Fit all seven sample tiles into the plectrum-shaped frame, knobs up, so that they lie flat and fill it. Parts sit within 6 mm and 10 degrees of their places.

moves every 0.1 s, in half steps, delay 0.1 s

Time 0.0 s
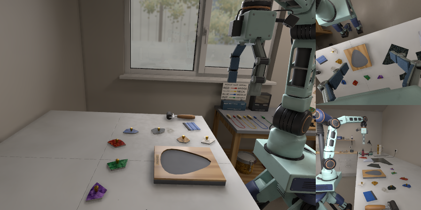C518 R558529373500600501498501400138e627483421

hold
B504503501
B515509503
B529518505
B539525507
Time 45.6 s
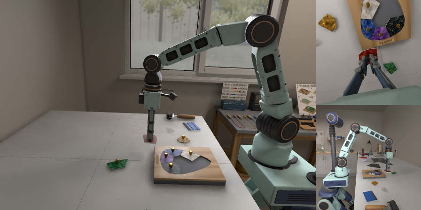C518 R501591424499600500497500400010e579490407

R618498449499562496500
R616500450500560498500
R616500452498560498500
R610502455497558496500
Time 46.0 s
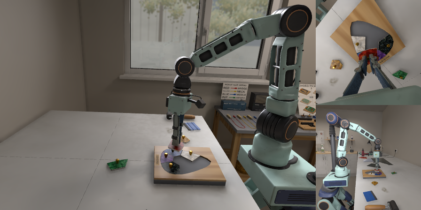C518 R527591413499600500452500412010e604482412

R599508456499552496500
R574522466499538496500
R545530479500524498500
R519530491500512498500
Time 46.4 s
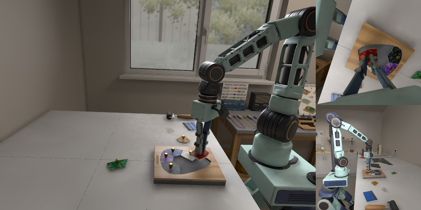C518 R547595405499600500426500433010e621481422

R506524497
R500514500
hold
hold
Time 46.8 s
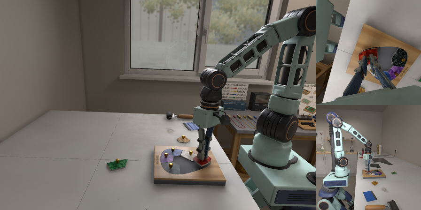C518 R548599404500600500423500436010e620481421

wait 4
R500502500
R500504500
R500508498
R498510498
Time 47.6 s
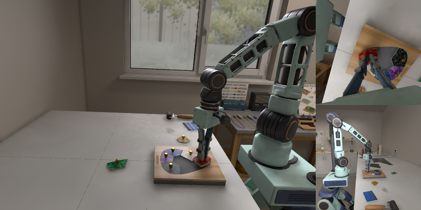C518 R548600404500600500423500436010e620481421

R500510500
R502508502
R502506502
R502506500
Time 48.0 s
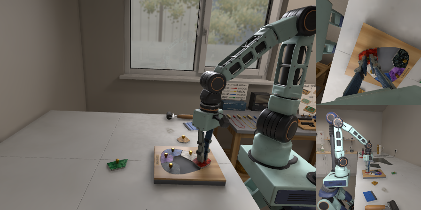C518 R548602404500600500423500436010e619481420

R502506500
R502506500
hold
hold
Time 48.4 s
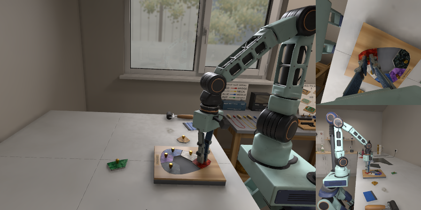C518 R548603404500600500424500436010e618481420

hold
R500500500500500500519
hold
R500498500
R500496500
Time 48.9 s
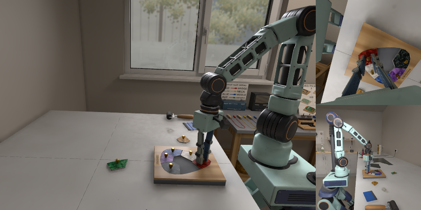C518 R548603404500600501424500436028e618481420

R500490500
R498482500
R492464499500502500500
R482452499500504498512
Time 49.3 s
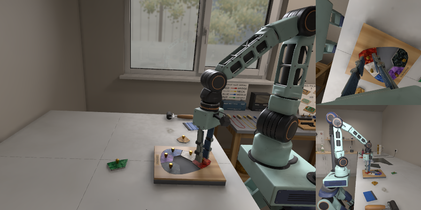C518 R548599404500600500423500436030e620481421

R451458499500510498500
R417476501500516500500
R392492498500520500500
R379498501500524500500
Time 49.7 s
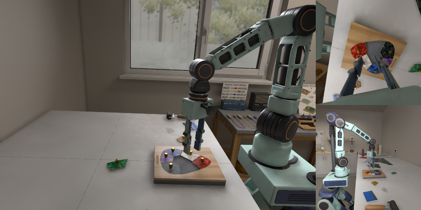C518 R535592404500600500418500443042e614481417

R372500499500524500500e390522432
R374502499498524502500
R372502499498524502500
R373504501500524502500
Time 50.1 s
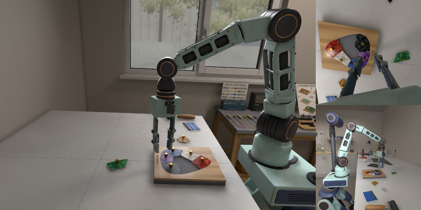C518 R507592404501600500409501459042e590486403

R372508499500524502500
R376512499501524504500
R387514501499522504500
R407512500498518502500
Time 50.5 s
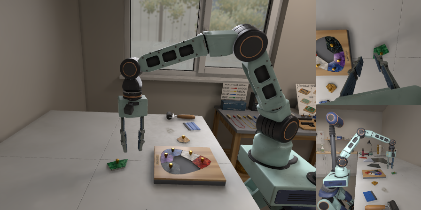C518 R480593404501600500403501476042e566499396

R439506501500512502500
R470504501500506502500
R490500500
hold
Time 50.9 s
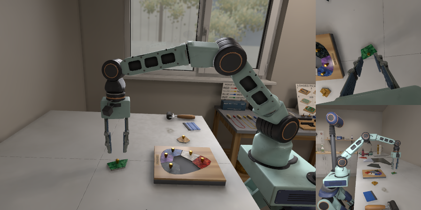C518 R468595404501600500401501484042e554510395

hold
hold
hold
R500504500
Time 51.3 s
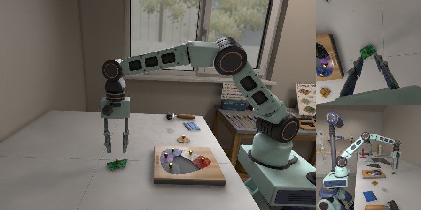C518 R468595404500600500401500484042e554510396

R500510500
R500524500
R500538500
R502544500500502500500
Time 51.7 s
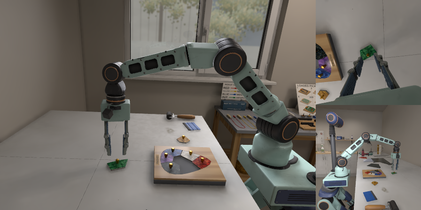C518 R468599404500600500401500484042e554510395

R500540500
R500528500
R500516500500500502460
R500508500500500502460
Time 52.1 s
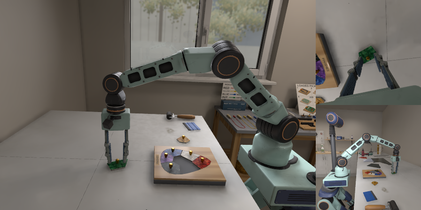C518 R468606404500600500401500485042e552512395

R500504500500500500460
hold
hold
hold
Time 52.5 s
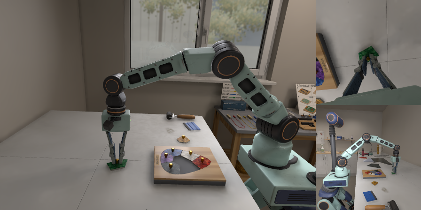C518 R468607404500600500401500485011e552512394

hold
hold
R500494500
R500484500
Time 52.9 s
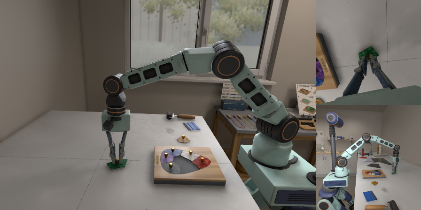C518 R468607404500600500401500485011e552512394

R502462500500496500500
R506444499500490500500
R520436497500474500500
R535444493500454500500
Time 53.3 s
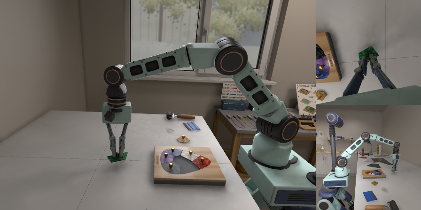C518 R469598404500600500402500478011e554509395

R549464490500434500500
R561484491500418500500
R565496490500412500500
R565498490500412500500
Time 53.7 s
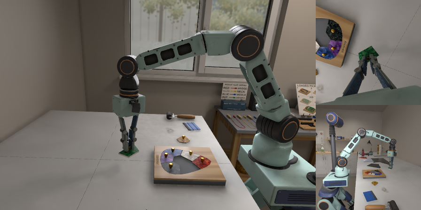C518 R481591402499600500427499431011e565499398

R567498488502410500500
R567500488502410500500
R567500488502408498500
R567500490500408498500
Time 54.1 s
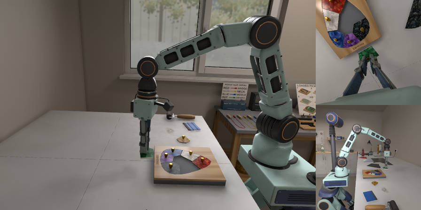C518 R496591399499600500488500401011e577491403

R565498490500410498500
R567498490500408500500
R567500490502408500500
R565500490502410500500
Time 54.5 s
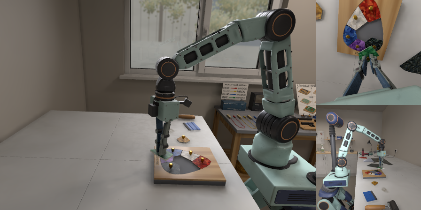C518 R511591397499600500555500417011e589486408

R565500488500410498500
R567500488500410498500
R565500490500412500500
R561506491502416500500
